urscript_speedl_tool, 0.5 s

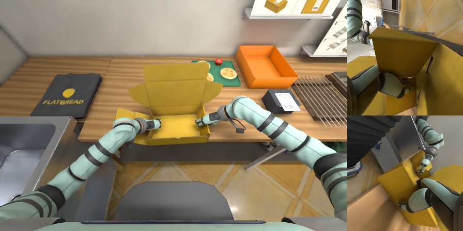R 151 570 339, -3 96 27, -100 -1 -6, 21, tips 13 33 104, 18 67 106, 3 66 105. L -93 579 356, -8 75 66, -99 0 -11, 0, tips 15 -34 103, 18 -43 106, 3 -41 104. Base. Head 0 52. Camera 1426, 0 82 57, 100 0 0

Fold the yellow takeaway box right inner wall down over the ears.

speedl(in_tool([0.002, 0.009, 0.006, 0.02, 0.02, 0.01]), a=5) # right
rq_move(255) # right
set_thumb([0.009, 0.058, -0.032]) # right
set_index([-0.002, -0.042, -0.010]) # right
set_middle([0.002, -0.023, -0.006]) # right
speedl(in_tool([0.000, -0.001, -0.001, 0.00, 0.00, 0.00]), a=5) # left
rq_move(255) # left
set_thumb([0.000, 0.000, 0.000]) # left
set_index([0.000, 0.000, 0.000]) # left
set_middle([0.000, 0.000, 0.000]) # left
set_base([0.000, 0.000, 0.000])
set_head([0.00, 0.00])
